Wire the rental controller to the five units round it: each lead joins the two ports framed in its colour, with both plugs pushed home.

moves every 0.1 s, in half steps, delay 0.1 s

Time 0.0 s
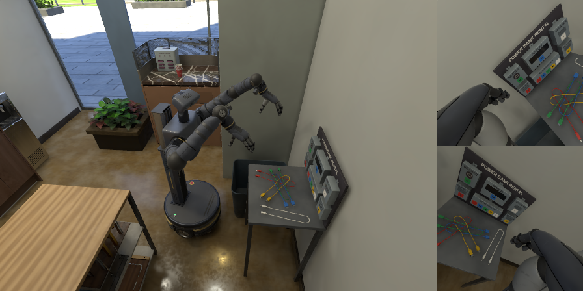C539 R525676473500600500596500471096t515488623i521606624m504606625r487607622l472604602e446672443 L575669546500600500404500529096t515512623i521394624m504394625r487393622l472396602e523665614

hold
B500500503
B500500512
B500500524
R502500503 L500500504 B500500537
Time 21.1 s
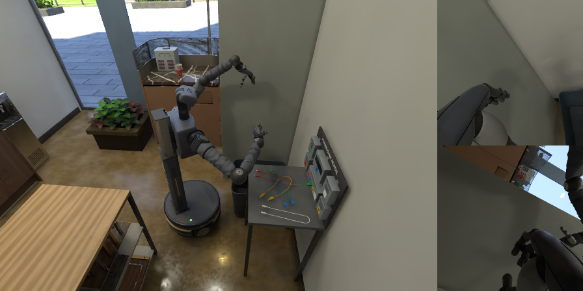C539 R577730590569524568440467573020t517522606i517572608m506544574r490540567l478539559e522731470 L550670655500600500410500456096t515512623i521394624m504394625r487393622l472396602e466666670

R529482470560532604500
R529494462559530602500
R531504457555530600500
R530514455552528595500
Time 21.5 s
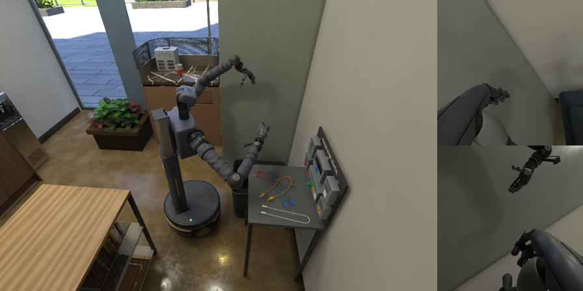C539 R583729582557546568505415553020t517522606i517572608m506544574r490540567l478539559e517738467 L550669655500600500410500456096t515512623i521394624m504394625r487393622l472396602e466666670

R527522454549526589500
R523530452547526586500
R519534452544526581500
R513536455540526574500
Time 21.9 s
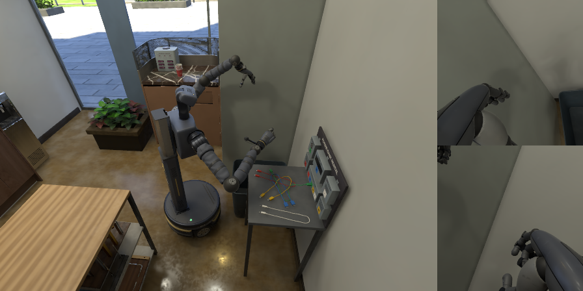C539 R587735572538552577566427517020t517522606i517572608m506544574r490540567l478539559e511742464 L550669655500600500410500456096t515512623i521394624m504394625r487393622l472396602e466666670

R508538458536526567500
R503538461533524562500
R500538463528520556500
R498534469524518549500e482504489
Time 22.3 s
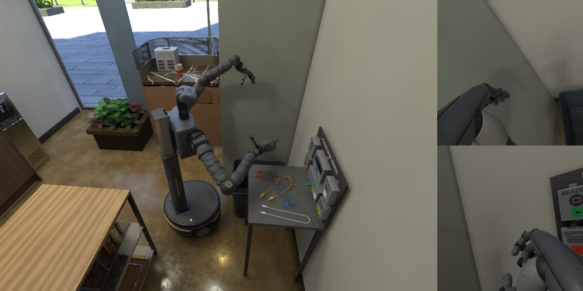C539 R588743563528548583593464489020t517522606i517572608m506544574r490540567l478539559e506743461 L550669655500600500410500456096t515512623i521394624m504394625r487393622l472396602e466666670

R496530472521516541500
R494526478518514536500
R494522482513512530500
R495516487509510520500
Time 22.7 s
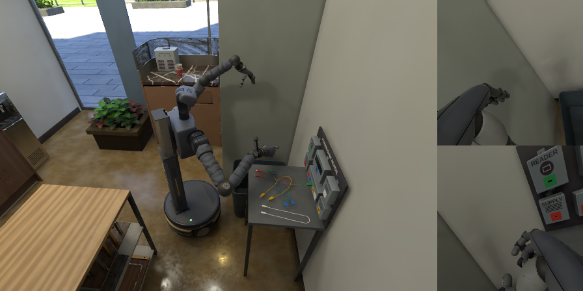C539 R587749559525543587597493475020t517522606i517572608m506544574r490540567l478539559e503744460 L550669655500600500410500456096t515512623i521394624m504394625r487393622l472396602e466666670

R498510492505506513500
R498506497
R499502498501500502500
hold
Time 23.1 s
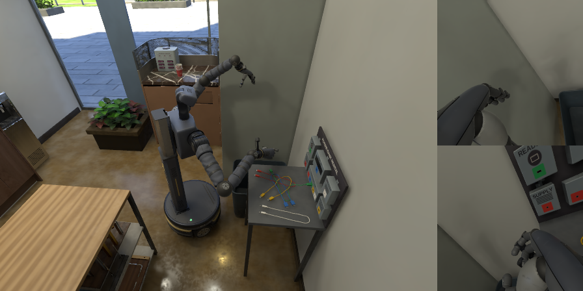C539 R586751557525543587596500473020t517522606i517572608m506544574r490540567l478539559e502745460 L550669655500600500410500456096t515512623i521394624m504394625r487393622l472396602e466666670

R500498500
hold
R499498494497496499500
R493500481492486502500
R489500469489478504500e493396465
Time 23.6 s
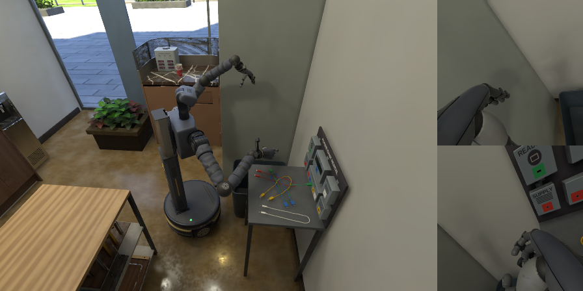C539 R586750556523544587597500475020t517522606i517572608m506544574r490540567l478539559e502738457 L550669655500600500410500456096t515512623i521394624m504394625r487393622l472396602e466666670

R488498468488472503500e488412472
R486500469487472501500
R488502468487472501500
R488504468487472501500
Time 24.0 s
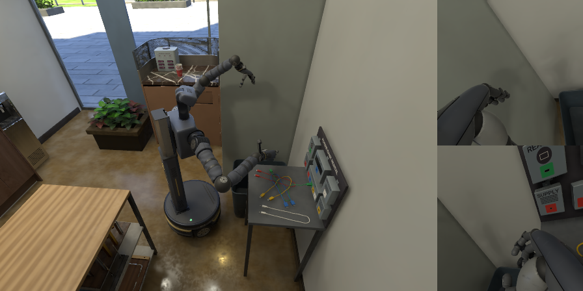C539 R583751549505552585600500494020t517522606i517572608m506544574r490540567l478539559e499726453 L550669655500600500410500456096t515512623i521394624m504394625r487393622l472396602e466666670

R487504461486466499500e488506495
R481508455483458498500
R478510450479452496500
R474514443477446492500
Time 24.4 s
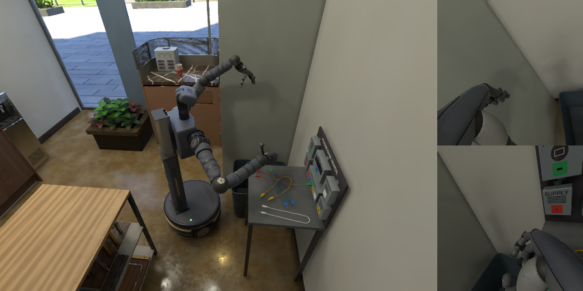C539 R579753540484562577598500520020t517522606i517572608m506544574r490540567l478539559e497728452 L550669655500600500410500456096t515512623i521394624m504394625r487393622l472396602e466666670

R472520435475440489500
R469524435476436486500
R470528436477436483500
R471534443477438481500e524456505
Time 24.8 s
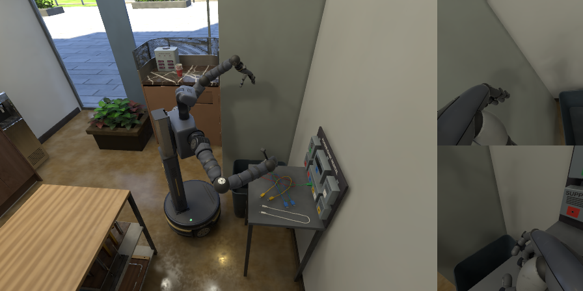C539 R572758526461576553580499560020t517522606i517572608m506544574r490540567l478539559e500726453 L550669655500600500410500456096t515512623i521394624m504394625r487393622l472396602e466666670

R474538448480442481500
R479540464484452484500
R488538479489462485500
R494526490494478490500
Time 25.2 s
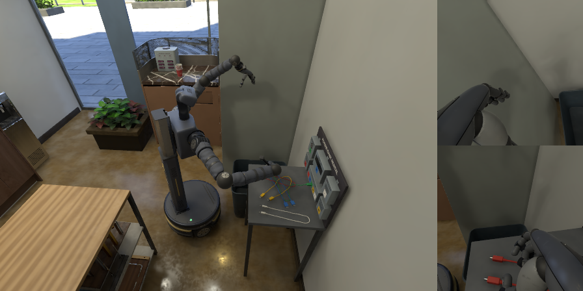C539 R567766515457586526552500586020t517522606i517572608m506544574r490540567l478539559e505717455 L550669655500600500410500456096t515512623i521394624m504394625r487393622l472396602e466666670

R500510496498492497500
R500500500
hold
R498502501t500503500i500497500
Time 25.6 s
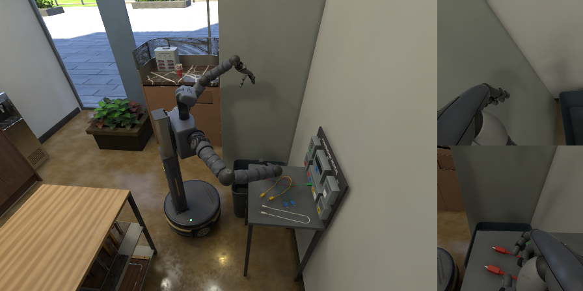C539 R567769514457588522546500589020t517522606i517572608m506544574r490540567l478539559e506715455 L550669655500600500410500456096t515512623i521394624m504394625r487393622l472396602e466666670

R488526507t501505500i501495500
R477554513502498503500i501495500
R477562513i501495500
R483550510t500502500i500495500
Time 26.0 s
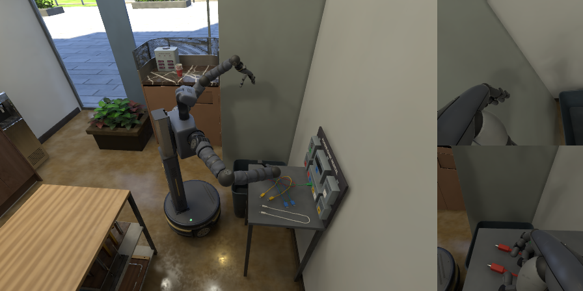C539 R564776516456587522545500589014t517527606i518567608m506544574r490540567l478539559e506715456 L550669655500600500410500456096t515512623i521394624m504394625r487393622l472396602e466666670

R490534506i500495500
R497520502t500502500i500495500
R500510500t500503500i501495500
Rt500504500i501495500
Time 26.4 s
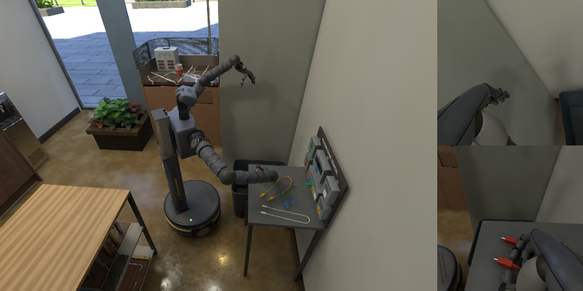C539 R562782517456587522545500589008t518529606i518561608m506544574r490540567l478539559e507713456 L550669655500600500410500456096t515512623i521394624m504394625r487393622l472396602e466666670

Rt500504500i501495500
Rt499504500i500495500
Ri499500500
Rt500503499i501496498m500500499r500500499
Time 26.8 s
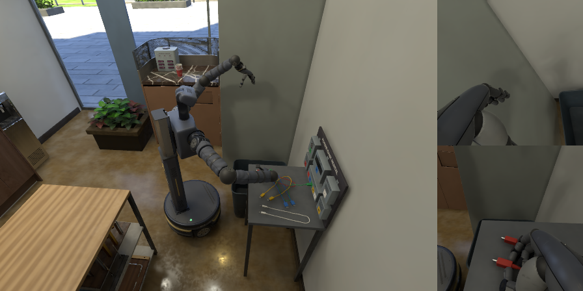C539 R562782517456587522545500589002t518532607i518556608m506544574r490540567l478539559e507713456 L550669655500600500410500456096t515512623i521394624m504394625r487393622l472396602e466666670

Rt501508496i502491495m500500497r500500497l501501498
Rt501512494i502488493
R499500498i502488493m500500497r500500497l501501497
R503484498500506500500i500488493m500500497r500500497
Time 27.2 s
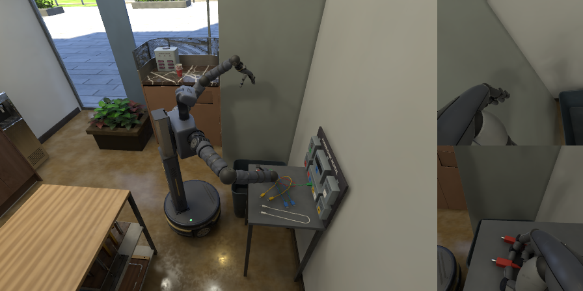C539 R562782517456587522545500589001t518534606i522556608m506544571r490540564l479540557e507713456 L550669655500600500410500456096t515512623i521394624m504394625r487393622l472396602e466666670

R510468497500516500500t500510495i498489494m500500497r500500497l500500498
R516460495509536499500t501506497i501492496m500500497r500500497l500500498e440600479
R518462492518552499500t500505497i501493496m500500497r500500497l500500498
R522464485521562497500m500500497l500501498
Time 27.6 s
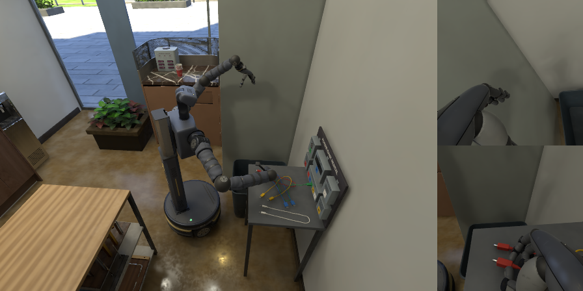C539 R566775516463585538565494576001t518534606i518556609m506544567r490540560l479540554e495731452 L550669655500600500410500456096t515512623i521394624m504394625r487393622l472396602e466666670

R526466485522564494500m500500497r500501497l500501498
R529468486521564492500m500500497l500501498
R531472486519564493500m500501498l500501498e438532497
R531478486517562493500r499501499e446514494
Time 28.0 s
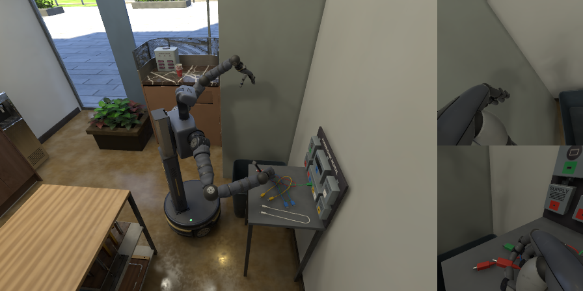C539 R573768514491578561592482536001t518534606i518556609m506544563r490541557l478541552e480744451 L550669655500600500410500456096t515512623i521394624m504394625r487393622l472396602e466666670

R532482488513560490500
R532484488510556490500r500501499
R530486492508550491500r500502499
R528488493508546493500t501506497i502492496e491532512
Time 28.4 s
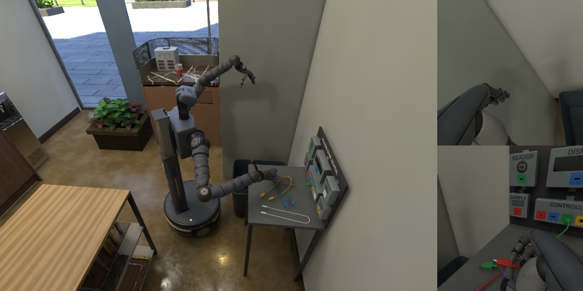C539 R581765511523573565596474495002t518534606i518556609m506545563r490542556l478542551e473743450 L550669655500600500410500456096t515512623i521394624m504394625r487393622l472396602e466666670

R531490494506548494500t501505497i502493496e499584538
R534492492503552494500e511606556
R539492491501554495500e527604567
R542492492502554496500i500493496e544590572
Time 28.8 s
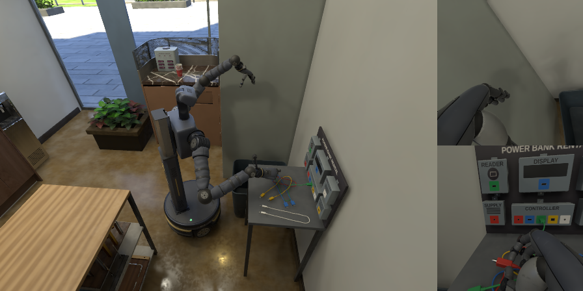C539 R589763509548569554587471460002t518534606i520556609m506545563r490543556l478542551e475762460 L550669655500600500410500456096t515512623i521394624m504394625r487393622l472396602e466666670

R544492493501554497500
R545494490498554501500
R546492492500552504500
R546494492500550507500
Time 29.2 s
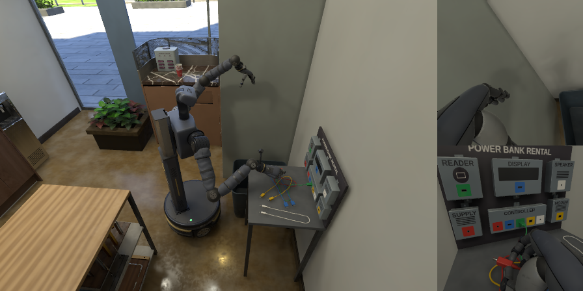C539 R599761507564569533565472430002t518534606i518556609m506545563r490543556l478542551e489774474 L550669655500600500410500456096t515512623i521394624m504394625r487393622l472396602e466666670

R546496492501550509500
R546496492502548511500e588496560
R547498494504546511500e587486563
R549498493507546512500e584482569
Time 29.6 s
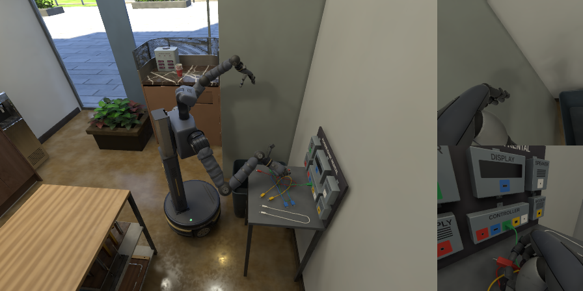C539 R609761505567574510538478410002t518534606i518556609m506545563r490543556l478542551e508773488 L550669655500600500410500456096t515512623i521394624m504394625r487393622l472396602e466666670

R549500493511546515500e581476573
R548500495511544515500
R548502495512542514500t499505497
R547504494517540513500
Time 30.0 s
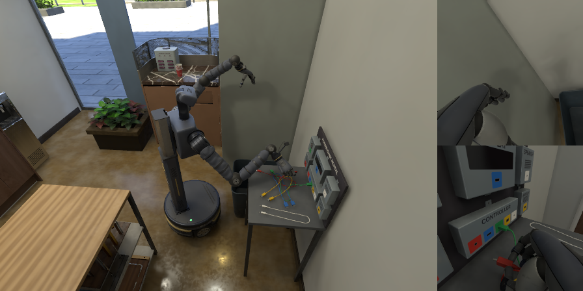C539 R620761503559580496509488401002t518534606i518556609m506545563r490543556l478542551e524767504 L550669655500600500410500456096t515512623i521394624m504394625r487393622l472396602e466666670

R541504495519534512500
R533504497518526511500t500506497i501492496
R520502498510514506500t501507496i502491495
Rt500505497i501493496
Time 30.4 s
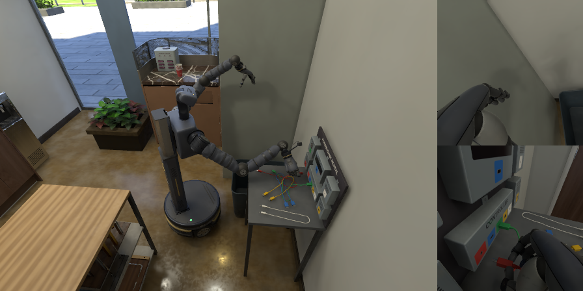C539 R627762502552585494490500401002t518534606i518556609m506545563r490543556l478542551e534758514 L550669655500600500410500456096t515512623i521394624m504394625r487393622l472396602e466666670

hold
hold
hold
hold
R508500498500502500500
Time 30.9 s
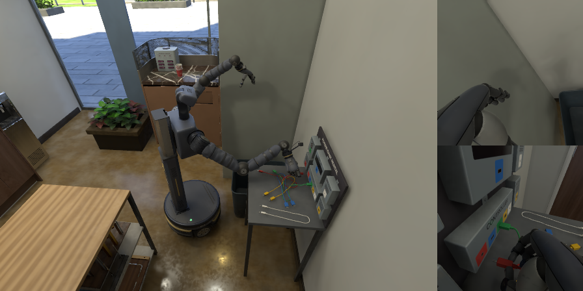C539 R627762502552585494490500401002t517534606i518557609m506545563r490543556l478542551e534758514 L550669655500600500410500456096t515512623i521394624m504394625r487393622l472396602e466666670

R518498494500504500500
R523498496500506500500
R521500497500506500500
R515500498500504500500
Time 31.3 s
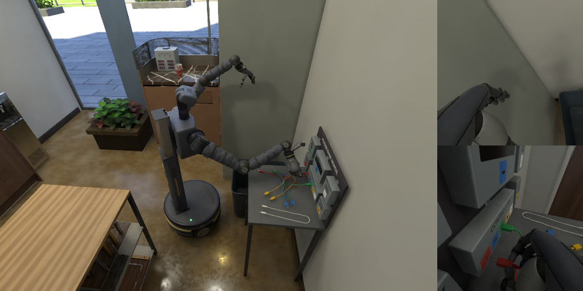C539 R630762501552585492486500401002t517534606i518557609m506545563r490543556l478542551e536754516 L550669655500600500410500456096t515512623i521394624m504394625r487393622l472396602e466666670

R511498498
R509498499
R508500498
hold
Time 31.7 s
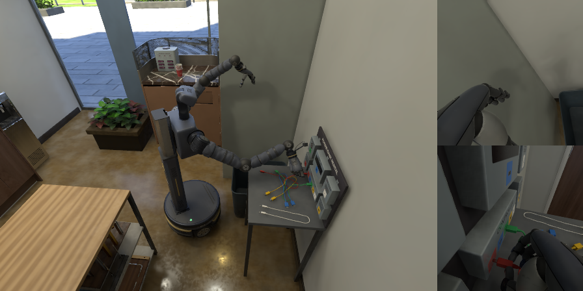C539 R633762501552585492485500401002t517534606i518557609m506545563r490543556l478542551e538752517 L550669655500600500410500456096t515512623i521394624m504394625r487393622l472396602e466666670

Rt502506497i502491495
R503500501t502507497
Rt502508496i502489494
Rt502509495i502488493
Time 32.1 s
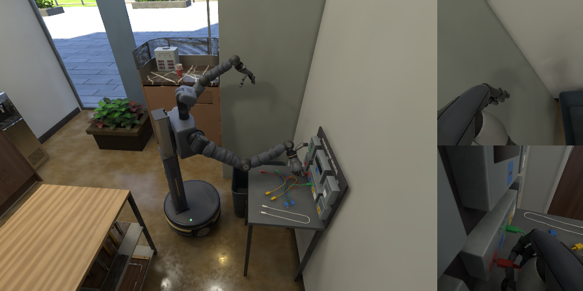C539 R633762501552585492485500401002t517534606i519557609m506545563r490543556l478542551e538752518 L550669655500600500410500456096t515512623i521394624m504394625r487393622l472396602e466666670

Rt502511494i503487492
hold
hold
R503500498496502472500
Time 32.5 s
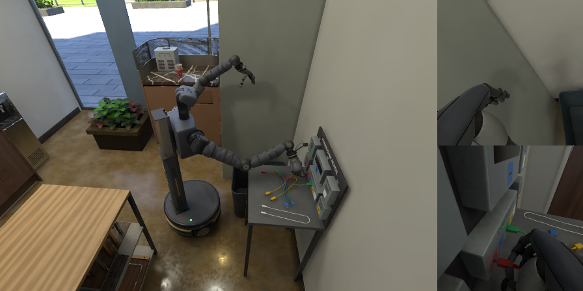C539 R633762501552585492485500401001t517534606i518557609m506545563r490543556l478542551e538752518 L550669655500600500410500456096t515512623i521394624m504394625r487393622l472396602e466666670

R502498499490502443500
R502502499488500424500
R502500499486500416500e432574458
R501500502487500417500
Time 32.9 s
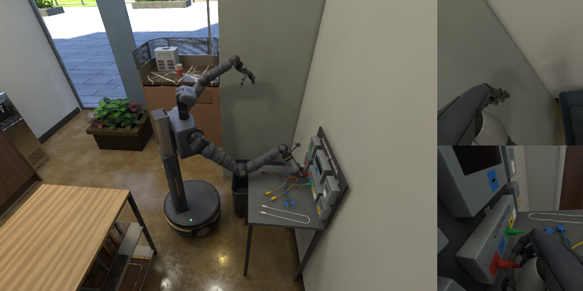C539 R634761501582556487484500401001t517534606i518557609m506545563r490543556l478542551e526767511 L550669655500600500410500456096t515512623i521394624m504394625r487393622l472396602e466666670

R501500502488500428500
R502500503493498456500
hold
hold
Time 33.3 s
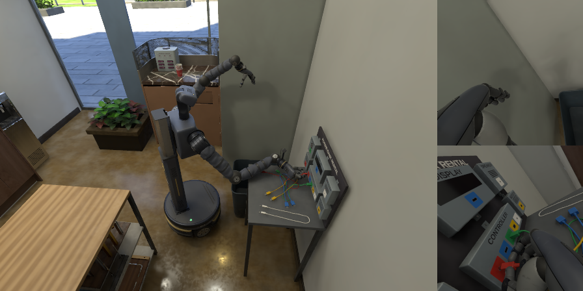C539 R635761501597518484484500401001t516534606i518557609m506545562r490543556l478542551e520773508 L550669655500600500410500456096t515512623i521394624m504394625r487393622l472396602e466666670

hold
hold
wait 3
R507494500
R513494499499502498500t504519489i505480486m500500501r500500501
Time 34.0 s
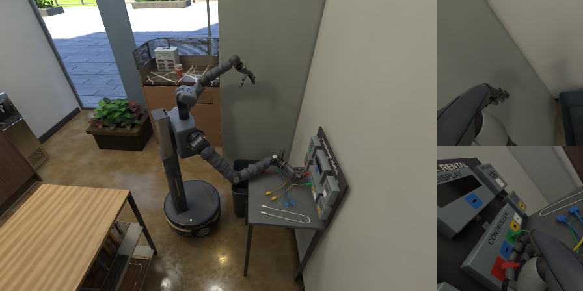C539 R635760501597518484484500401001t516534606i518557609m506545562r490543556l478542551e520773508 L550669655500600500410500456096t515512623i521394624m504394625r487393622l472396602e466666670

R518496499t505526483i506474479
R524498498t505526482i506474478
R530502496i507473478m500500501
R533500497t506526481r500500499
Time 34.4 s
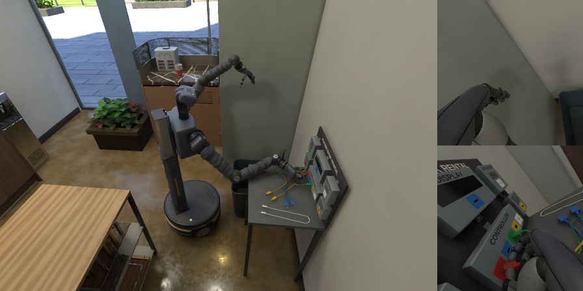C539 R637760500597517483483500401001t515535606i519557609m506545562r490543556l478542551e522771510 L550669655500600500410500456096t515512623i521394624m504394625r487393622l472396602e466666670

R530500496m500500501
R526502497500498500500
hold
hold
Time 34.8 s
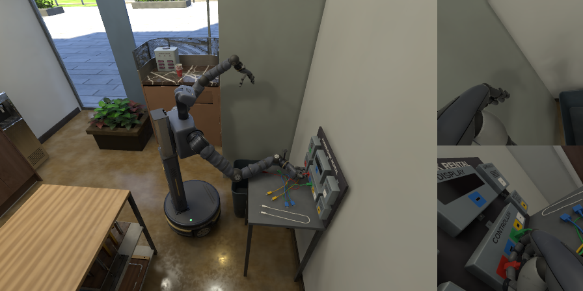C539 R638760501597517483483500401001t515535606i518557609m506546561r490543556l478542551e523771510 L549669655500600500410500456096t515512623i521394624m504394625r487393622l472396602e466666670

R511504496t506525483i506474479
R499504498t505521487i505477484
R497504499t504517490i504480487m500500501
Rt504515492i503482489
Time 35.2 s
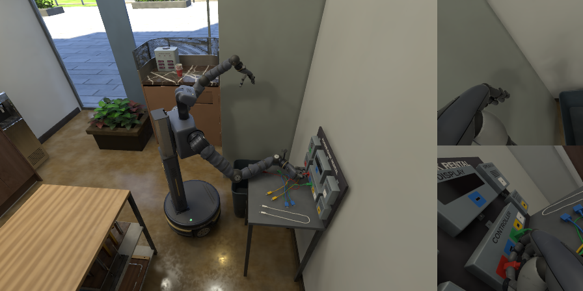C539 R638760501597517484484500401001t515535607i519557610m506545561r490543556l478542551e522771510 L550669655500600500410500456096t515512623i521394624m504394625r487393622l472396602e466666670

Rt504514492i503484490
Rt503513493i502485491
Rt503512494i502486491
Rt503511495i502487492
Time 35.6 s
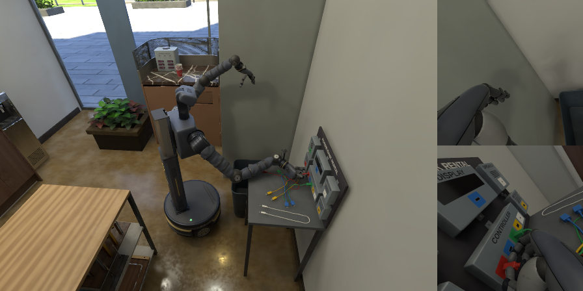C539 R637760500597517484484500401001t516535607i520556610m506545561r490543555l478542551e522771510 L550669655500600500410500456096t515512623i521394624m504394625r487393622l472396602e466666670

Rt502510495
Rt501505497i500493494m500499504r500499502l500499501
Rt501494499i499508497m500498508r500498506l501498505
Rt501487500i498517498m500499511r500499506l500499506
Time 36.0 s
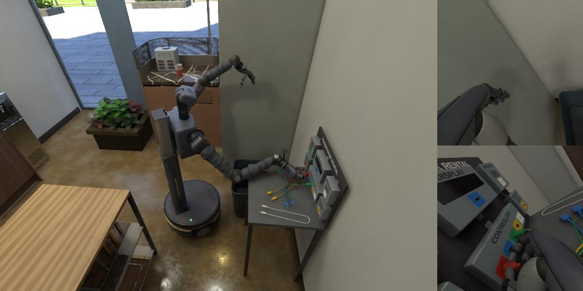C539 R637760501597517484484500401001t516534607i518557609m507544562r490542557l478541551e522771510 L550669655500600500410500456096t515512623i521394624m504394625r487393622l472396602e466666670

Rt500486501i498518499m500500510r500498508l501499507
R502504496t500491500i499511500m499501509r500499507
Rm499501508r500499505
Ri499500500m499502508r500500504
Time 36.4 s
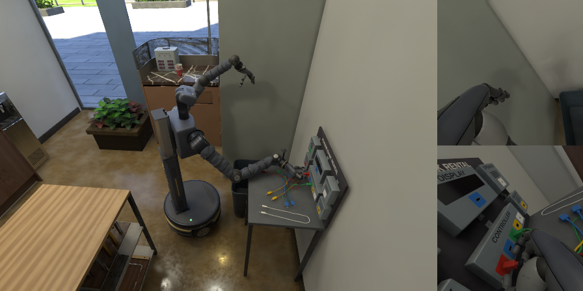C539 R637760502597517484484500401023t517520607i517575607m506542570r490540566l479539559e522772510 L550669656500600500410500456096t515512623i521394624m504394625r487393622l472396602e466666670

R502504492i500499500m500503508
R480496498m500502507
R457488502501496502500m500503507e470518469
R456488500501482506500r499500500
